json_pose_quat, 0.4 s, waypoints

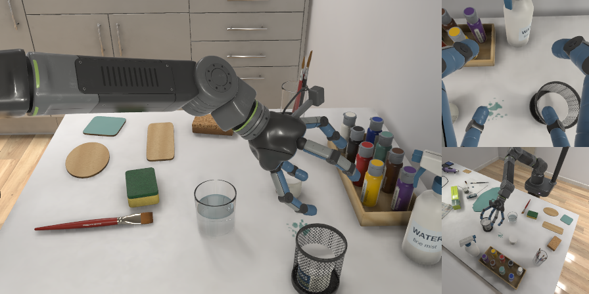R 782 -7 935, 77 -2 -64, -47 -69 -55, 111, tips 0 -63 147, 63 0 147, 0 64 146, -64 0 147. Camera 600 -590 1375, 1 84 -55, 100 -2 -1
{"arm": {"position": [0.782, -0.007, 0.935], "rotation": [0.158, -0.830, 0.360, -0.396], "gripper": 0.111, "thumb": [0.000, -0.063, 0.147], "index": [0.063, 0.000, 0.147], "middle": [0.000, 0.064, 0.146], "ring": [-0.064, 0.000, 0.147]}}

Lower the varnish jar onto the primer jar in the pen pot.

{"arm": {"position": [0.756, 0.151, 0.917], "rotation": [0.196, -0.862, 0.273, -0.380], "gripper": 0.110, "middle": [0.000, 0.063, 0.146], "ring": [-0.063, 0.000, 0.147]}}
